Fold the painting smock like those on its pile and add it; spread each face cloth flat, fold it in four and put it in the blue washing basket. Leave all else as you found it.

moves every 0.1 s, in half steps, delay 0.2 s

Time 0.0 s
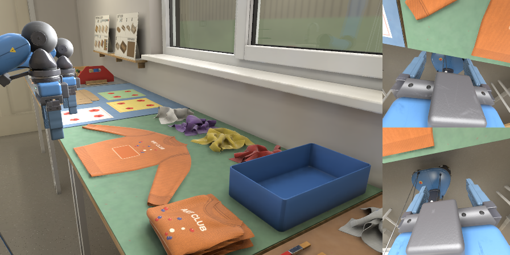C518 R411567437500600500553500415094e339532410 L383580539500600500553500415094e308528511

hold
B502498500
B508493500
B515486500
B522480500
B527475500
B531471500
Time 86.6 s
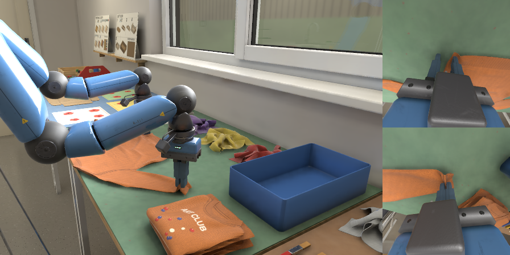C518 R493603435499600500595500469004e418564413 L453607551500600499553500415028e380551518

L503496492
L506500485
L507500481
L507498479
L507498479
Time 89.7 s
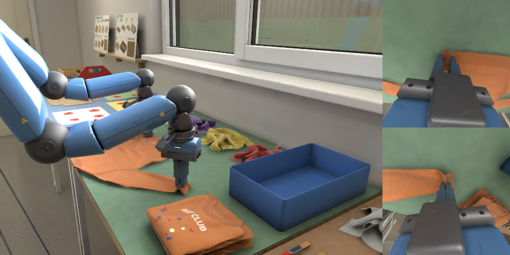C518 R493603434500600500595500469004e418563413 L456608542500600500553500415018e381550514

L503506494
L501506494500500502495
L501506494500500502495
L501504496500500500495
hold
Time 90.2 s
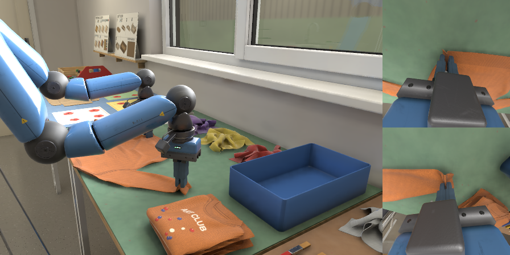C518 R492603434500600500595500469004e418563413 L457608541500600500553500415009e382550514

hold
hold
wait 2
L500500500500500500490
hold
L500496498
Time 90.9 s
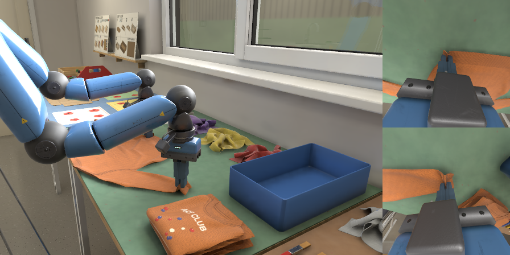C518 R493603434500600500595500469004e418563413 L457608541500600500553500415004e382550514

L501490496
L503484494
L505482495
L505484493
L505488491
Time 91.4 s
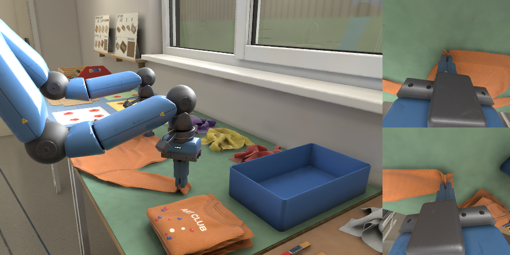C518 R493603434499600500595500469004e418564413 L457606540500600500553500415004e382550513

L505494491
L508500489
L508504485
L509504483
L508504485
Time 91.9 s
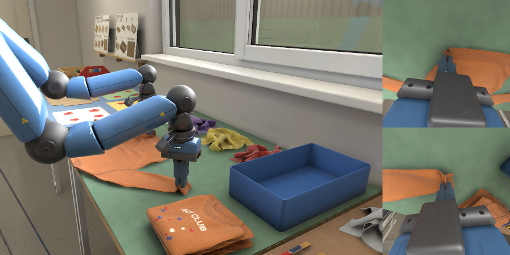C518 R493603434500600500595500469004e418563413 L459604538500600500553500415004e383549512

L508504487
L508504489
L505504493
hold
L500498498
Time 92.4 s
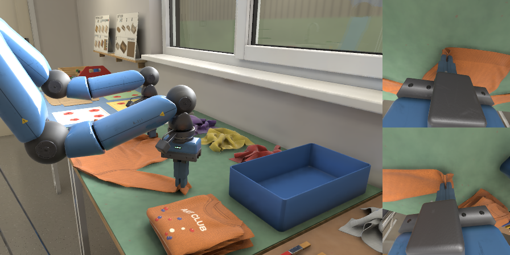C518 R493603434500600500595500469004e418563413 L462605534500600500553500415004e385549511

hold
hold
hold
L498496502500500502500
L497492504502500502500
L497484508505500505500
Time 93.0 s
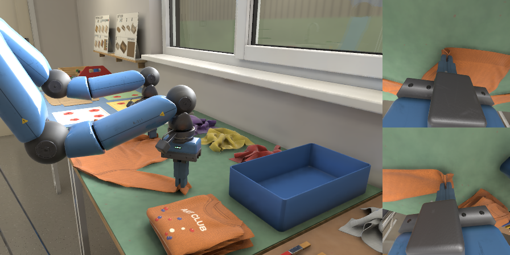C518 R493603434499600500595500469004e418563413 L462605533500600500553500415004e385548511

L495478507509500505500
L495476507511500506500
L493480509513500508500
L495482507513500510500
L497488506513500508500
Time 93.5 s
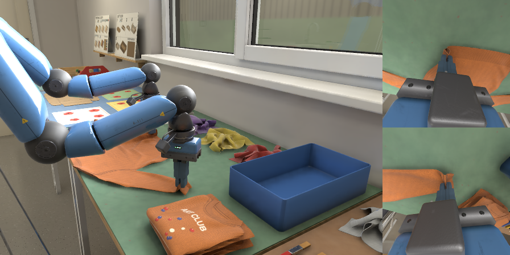C518 R493603435499600500595500469004e418563413 L461601535496600506553507415004e386548510

L500494498515500508500
L503498492517500511500
L508498487519502511500
L511498483519502511500
L511498481520500513500
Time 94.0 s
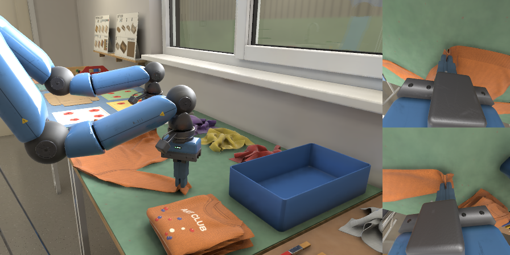C518 R493603435500600500595500469004e418563413 L461598535487597520551524417004e390545507

L509498481520500513500
L508498485517500511500
L507500491513500508500
L503502496511500506500
L500504498510500504500
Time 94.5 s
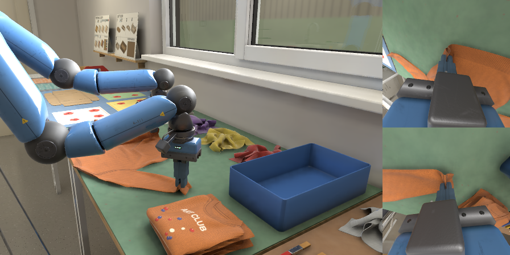C518 R493603434500600500595500469004e418564413 L463598531476590537547544423004e398537501

L500508500508500503500
L500512500507500505500
L500514500507500505500
L500514498506500503500
L500514498504500503500
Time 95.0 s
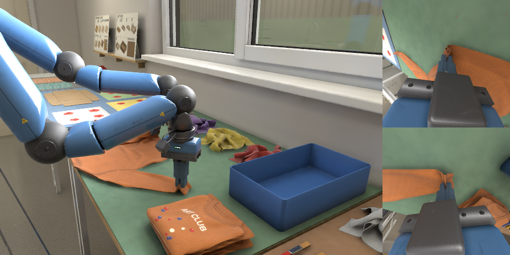C518 R493603434500600500595500469004e418564413 L464599530473586544545552427004e403531499

L500512500504500503500
L498506500e524456500
Le510480500
L498500500
hold
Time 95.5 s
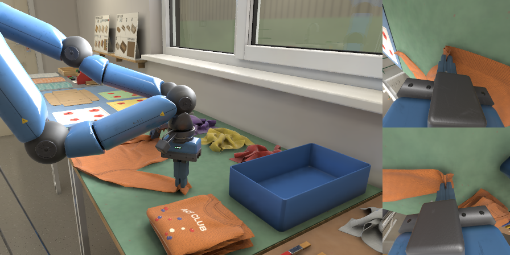C518 R493603434500600500595500469004e418563413 L464603530470582548543557430004e409520498

hold
hold
L500500500502500500510
L500498500502500500509
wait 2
L498500500500500500497
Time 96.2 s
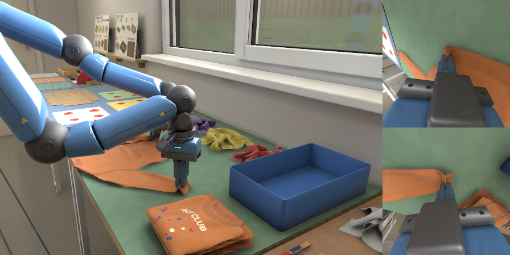C518 R493603434499600500595500469004e418563413 L464603530470582548543557430007e410520498

L498500500500500500494
L502502500498500500500e488520502
L502502500495500495508e467560503
L500502498491500491500
L498502498488502488500
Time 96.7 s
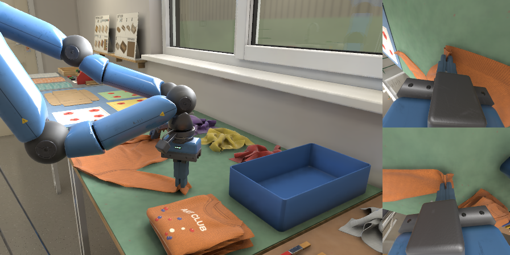C518 R493604434500600500595500469004e418564413 L464603530470583548543556430004e409521498

L498502498488502488500
L501502496487502490500
L505502493487500490500
L507502491488500488500
L508502489486502488500
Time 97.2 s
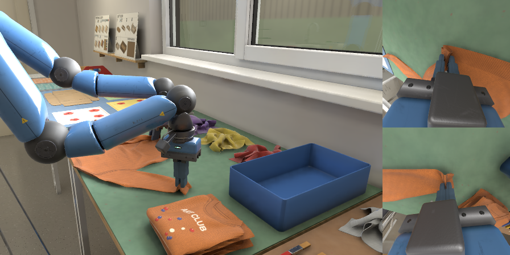C518 R493603435500600500595500469004e418563413 L464604529479590539547544424012e398538500

L506502487484502487500
L508502485486500488500
L511502483486500488500
L511502481486500488500
L511502481486500488500
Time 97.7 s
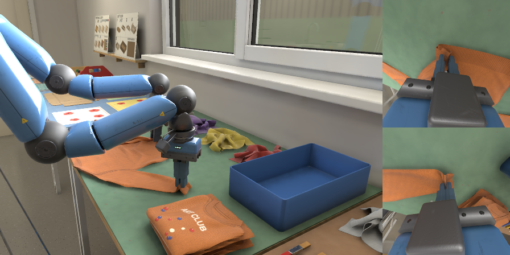C518 R493603435500600500595500469004e418563413 L466605526490596526551528419013e393543502

L511500480488502488500
L511500480487502490500
L513500480489500490500
L513500480492500489500
L514498478492502489503
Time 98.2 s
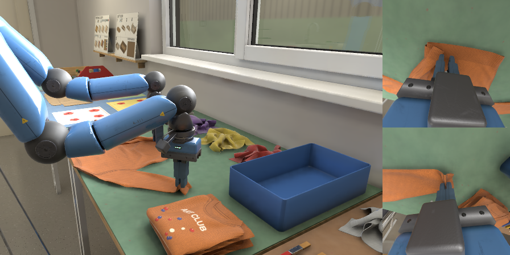C518 R493603434499600500595500469004e418563413 L469605521501599514552511415012e389546502

L516494474494502489500
L518488473498500488505
L521482471498500486500
L518482473498500486508
L513486480500500490500
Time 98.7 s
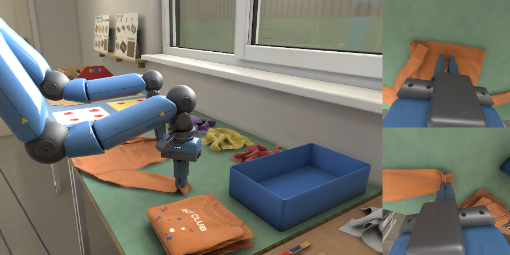C518 R493603435499600500595500469004e418563413 L474604514512599508552500415012e387548501

L508492487501500494500
L505496495
hold
hold
hold
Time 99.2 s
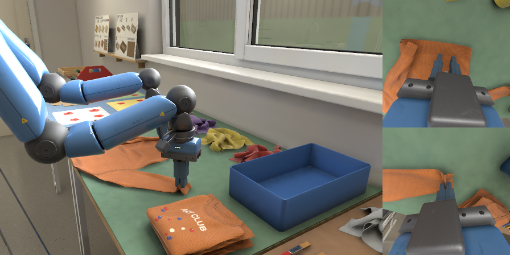C518 R493603434500600500595500469004e418563413 L477601509520598507552496415020e386550499

L503500496
L507500491500500502503
L511500483499500506500
L516502478499500508504
L518504475499500508500
L518504473499500508503
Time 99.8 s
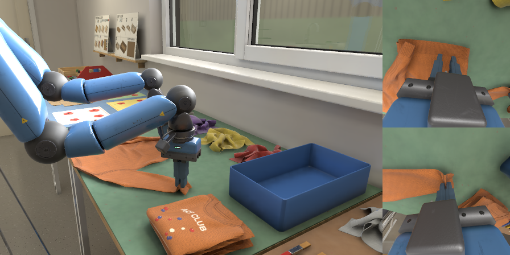C518 R493603435500600500595500469004e418563413 L478601508519598507552496415020e388547498

L518504475499500506500
L518504476497500506500
L513506482497500506500
L510506487499500504500
L505508493499500504500
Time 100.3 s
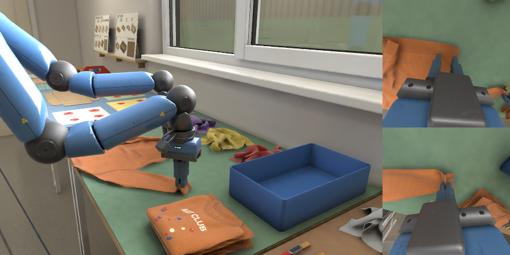C518 R493603434500600500595500469004e418563413 L484603501511599506553499415027e398538496

L503508496
L500512498498500502500
L500512500
L500510500
L500508500
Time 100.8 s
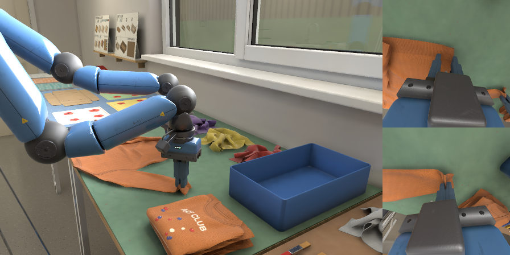C518 R493603434499600500595500469004e418563413 L485605498508600504553500415027e402532495

hold
hold
L498500500
hold
hold
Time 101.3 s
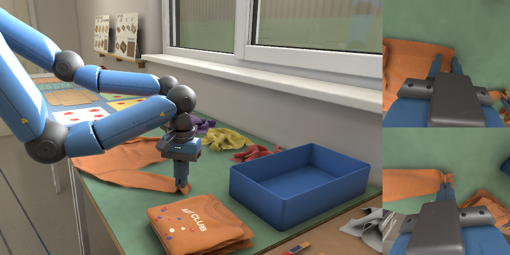C518 R493603434499600500595500469004e418563413 L485607499508600504553499415027e403532495

hold
L500500500
L500502500
L500502500
L500502500
L500502500500500500495
L500502502
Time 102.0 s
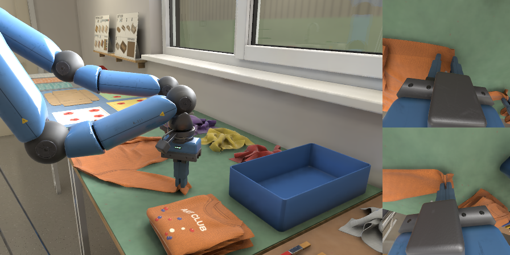C518 R493603434500600500595500469004e418563413 L485607498508600504553499415027e403531495

L497504504500500500490
L497504506
L497504506500500500490
L495504505
L495506507
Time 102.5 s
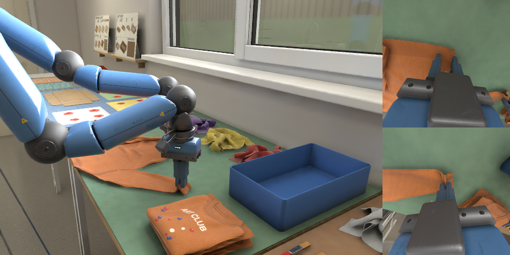C518 R493603434500600500595500469004e418563413 L485608499508600504553499415027e403531495

L495506505500500500491
L495506505500500502492
L495508505500500502495
L495508505
hold
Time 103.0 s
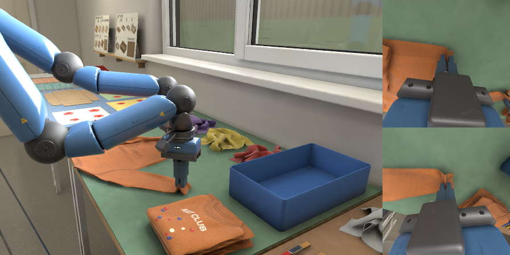C518 R492603434500600500595500469004e418563413 L484608500508600504553499415008e402532496

hold
hold
hold
L498502502
hold
L498498502498502498500
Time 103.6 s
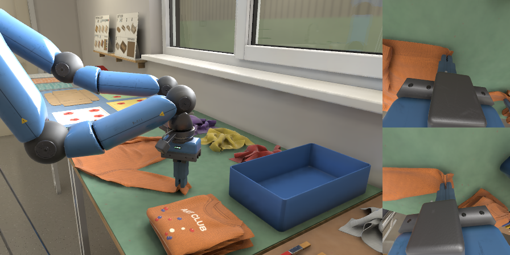C518 R492603434500600500595500469004e418563413 L484608501507600504553500415002e402533496

L496490501496502497500
L495482503495500495500
L495476505493500495500
L495476505491500494500
L495476505487500492500
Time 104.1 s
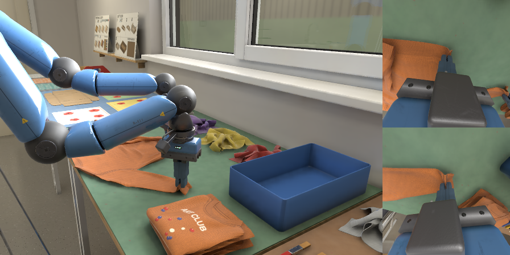C518 R493603435499600500595500469004e418563413 L483605502510599501552495415002e399537497

L493482507487502492500
L495486509487502492500
L495492509487500492500
L492496511485500492500
L492498515481502491500
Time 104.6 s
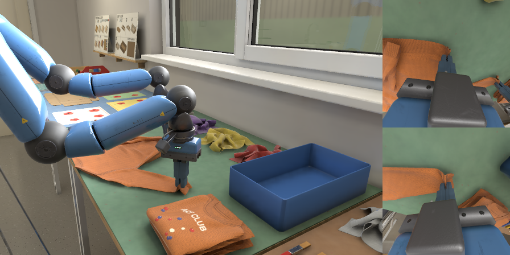C518 R493603434500600500595500469004e418563413 L482600504517598489551482416002e393543501

L492498515479502491500
L490500515479500491500
L490500515479500491500
L492500511481502491500
L497498506483502491500
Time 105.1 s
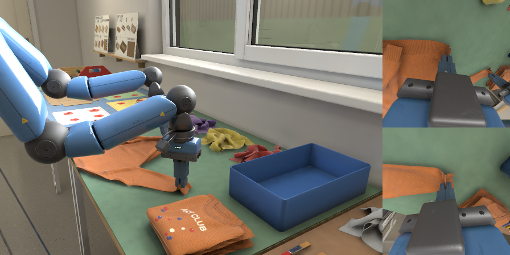C518 R493603435499600500595500469004e418563413 L479600507525593472548463420002e387548506

L497502504485502494500
L500504502486500496500
L500506500488500496500
L500510498488502496500
L500512498488502496500
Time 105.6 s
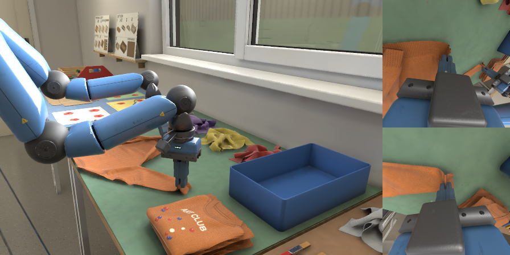C518 R493603434500600500595500469004e418563413 L479600509531586458544448427002e384549511

L500512500490500496500
L500512500490500498500
L500512498492502499500
L500508498496502499500
L500506500496500499500
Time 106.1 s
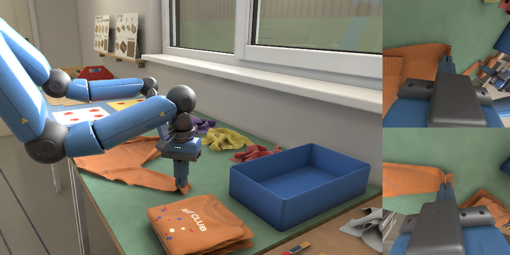C518 R493603434500600500595500469004e418563413 L479603509532580449542440432002e384548513

L500502500
hold
hold
L500496500500500500510
L500494500
L500494502504500503500
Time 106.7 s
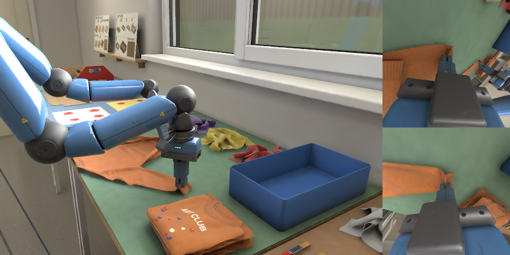C518 R493603434500600500595500469004e418563413 L479605508532579448541438433002e385548514

L497496504509500505500
L497498504511500506500
L497500506513500508500
L497498508515500508500
L495498507513500508500
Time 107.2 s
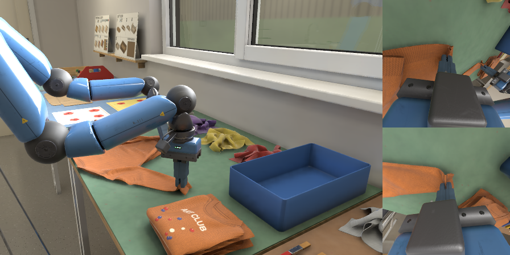C518 R493603435500600500595500469004e418563413 L479604509530582451543443430002e385548513

L492502511513500508500
L492502513515500508500
L490502513515500508500
L490502515515500508500
L489502517513500508500
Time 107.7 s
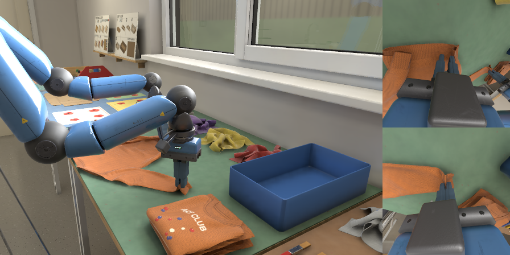C518 R493603434500600500595500469004e418563413 L477604512523590464547457423012e387547511

L489502517513500508500
L489502517513500508500
L489500517513500508500
L489500517511500508500
L489500517511500506503
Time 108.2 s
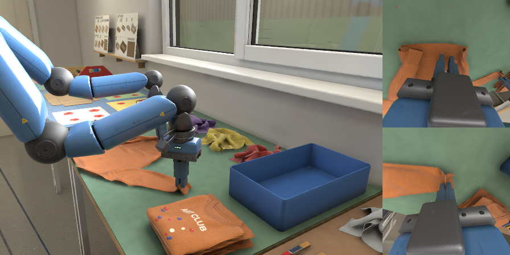C518 R493603434500600500595500469004e418563413 L474605516515596476550471418012e388546510

L490494515511500506500
L490488513510500504504
L488478510510502502500
L486472510510504500500
L486470512510504498500
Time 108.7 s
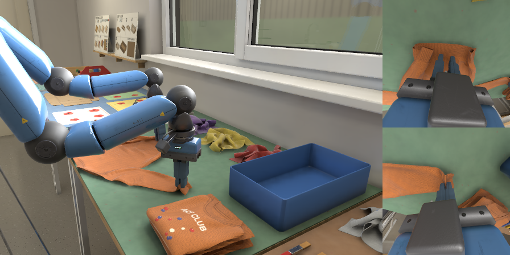C518 R493603434499600500595500469004e418563413 L472603521510598486551482416016e388546509

L486470512510504498504
L484474512510504498500
L482482513508504499500
L477488519508504499500
L472494522507504497500
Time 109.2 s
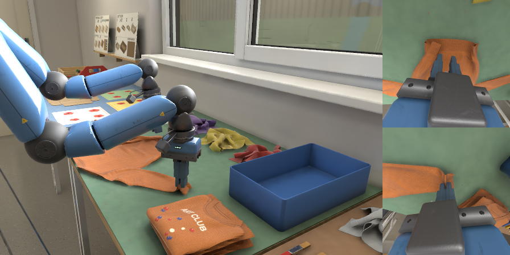C518 R493603434499600500595500469004e418563413 L468596524512599495548490413020e384550508

L466496525507504497500
L459494530506506499503
L454494533506508499500
L448496536506508499504
L441496539506508499500
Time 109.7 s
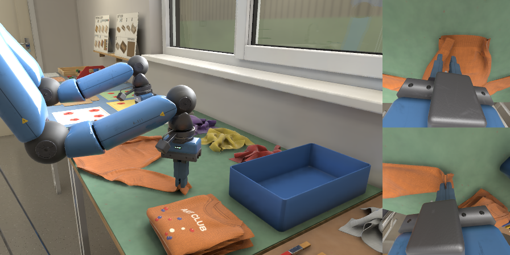C518 R493603434499600500595500469004e418563413 L459593530514599501544495410020e377555508

L439496541506508499500
L436498545506508499500
L434498546506510499503
L430496546506510499500
L430496546506510499500
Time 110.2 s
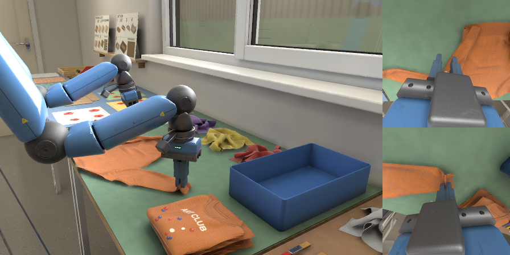C518 R493603434499600500595500469004e418563413 L443592541516599506536500407024e364562509

L430498546504510499500
L430498546504510499500
L430498546506510499500
L432498544506510501503
L435498540504508501500
